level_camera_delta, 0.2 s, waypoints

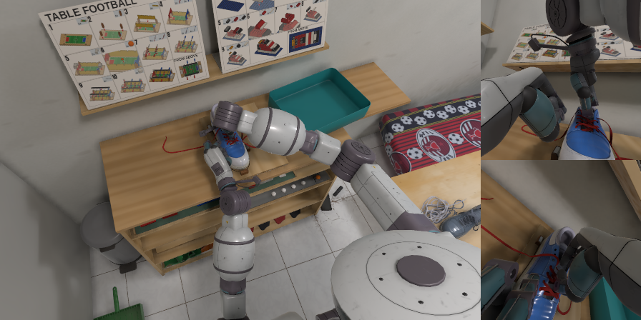R -41 944 754, 23 97 6, -27 0 96, 1, tips 24 43 134, 27 74 135, 9 55 93. L -84 929 674, -5 41 91, 64 71 -29, 0, tips 30 -55 100, 26 -60 154, 8 -55 93. Base. Camera 1826, 0 84 54, 100 0 0

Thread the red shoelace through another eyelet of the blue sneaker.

R500505501500500500501t500500500i500500500m499500500 L500500500t500500500i500501500m500500500 B500500500
